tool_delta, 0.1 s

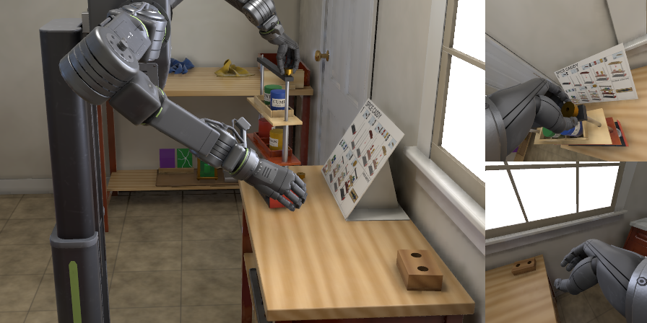R 104 494 1231, 41 71 58, 82 0 -58, 24, tips 13 21 104, 18 58 106, 3 58 105, -11 58 103, -23 60 91. L 132 374 1875, 1 100 1, -79 1 -61, 23, tips 13 -22 104, 18 -58 106, 3 -56 105, -10 -51 102, -23 -53 92. Base. Camera 796, 0 33 94, 100 -1 0

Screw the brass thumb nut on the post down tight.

R500500500t500500500i500501499m500500500r500500500l500499500 L500500501500500500498t500501500i500500500m499500500r500499500l500500500 B500500500
